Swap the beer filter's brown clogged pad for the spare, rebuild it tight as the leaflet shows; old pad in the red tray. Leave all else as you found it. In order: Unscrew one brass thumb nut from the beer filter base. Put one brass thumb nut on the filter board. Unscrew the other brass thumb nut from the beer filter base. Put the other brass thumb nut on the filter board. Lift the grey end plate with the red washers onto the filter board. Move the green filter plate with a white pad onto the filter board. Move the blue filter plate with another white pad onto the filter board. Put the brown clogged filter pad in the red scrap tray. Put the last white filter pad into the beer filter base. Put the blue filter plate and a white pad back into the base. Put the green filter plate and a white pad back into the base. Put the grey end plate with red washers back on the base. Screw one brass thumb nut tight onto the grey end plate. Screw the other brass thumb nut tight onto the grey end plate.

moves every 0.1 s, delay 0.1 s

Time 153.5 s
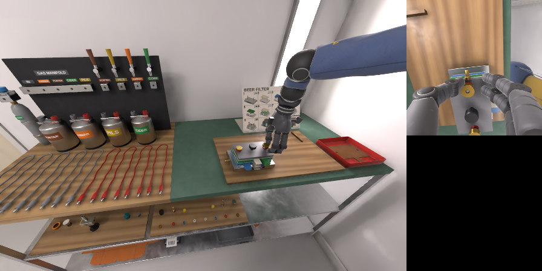C536 R580606372499600500496500400033t500469677i515526678m485525678e646486292

R502499494t500504499
Rt500500499
Rt500499501
R498498498t500498501
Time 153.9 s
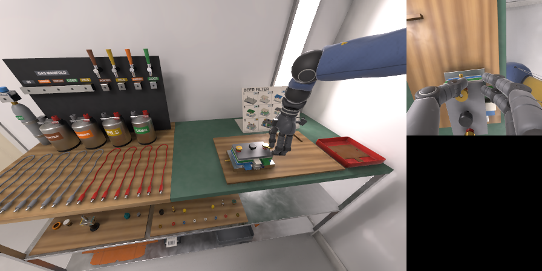C536 R582606370500600501497500400029t500474676i515526678m485525678e649486289

R490498490
R481498484
R474499488
R467499498t500499500
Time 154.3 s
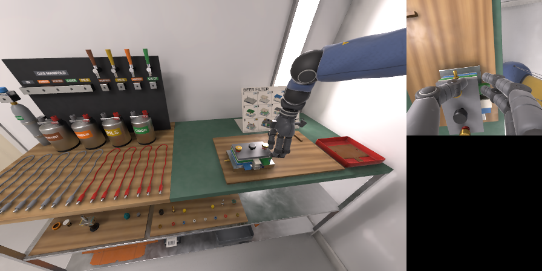C536 R578606366500600501495501400028t500475676i515526678m485525678e648486289

R468499511e481498520
R476500520t500492502
R496500523t500491502
R514500519t500496501
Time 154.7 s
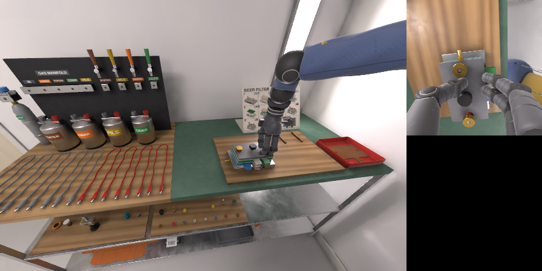C536 R568606371500600500496500400029t500473676i515526678m485525678e642485296

R524499509t500500501
R526499500t500502500
R524499489t500505499
R518499480t500506498e515500482
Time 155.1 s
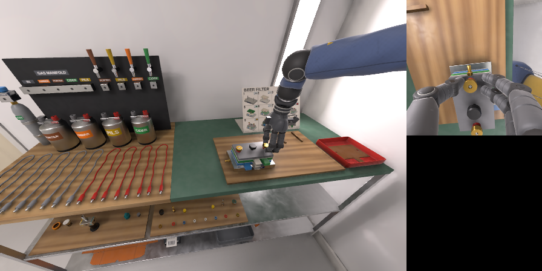C536 R578606374499600500497500400034t500468678i515526678m485525678e645487294

R501499477t500507498
R484498479
R474498488t500501500
R469499498
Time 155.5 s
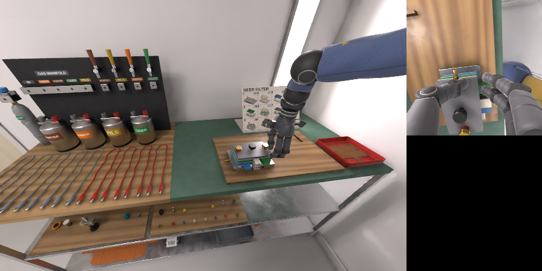C536 R577606366500600501496501400026t500477675i515526678m485525678e648486289

R470500511t500494502
R477501520t500492502
R495500523t500491503e488501513
R513499520t500493502
